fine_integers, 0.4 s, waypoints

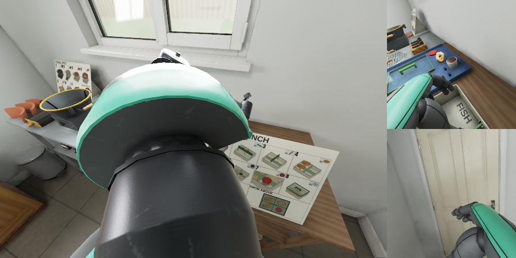R 472 -161 1376, 67 44 -60, 70 -65 30, 96, tips 15 -12 123, 21 106 124, 4 106 125, -13 107 122, -28 104 102. L 282 611 969, 20 31 -93, 75 -66 -6, 74, tips 15 -2 125, 24 -91 126, 7 -91 125, -10 -41 66, -21 -39 60. Base. Head 79 44. Camera 21 81 1459, 13 71 -70, 98 -19 -1
47165,-16135,137601,-24229,-12627,-13613,9600,1493,-1202,12307,2112,10564,12424,394,10632,12533,-1255,10667,12163,-2815,10435,10223,28151,61050,96894,-26474,-11706,-4634,7397,1479,-202,12485,2415,-9073,12566,663,-9124,12544,-1004,-4053,6585,-2113,-3908,5961,0,0,0,13763,7677

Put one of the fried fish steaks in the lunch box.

47181,-16144,137597,-24236,-12622,-13612,9600,1492,-1200,12307,2112,10562,12425,393,10631,12533,-1256,10666,12164,-2815,10434,10224,22884,68440,97413,-30116,-5421,-2809,7387,1485,-211,12488,2412,-9090,12565,660,-9141,12545,-987,-4066,6546,-2083,-3898,5966,8,-4,-2,13760,7677
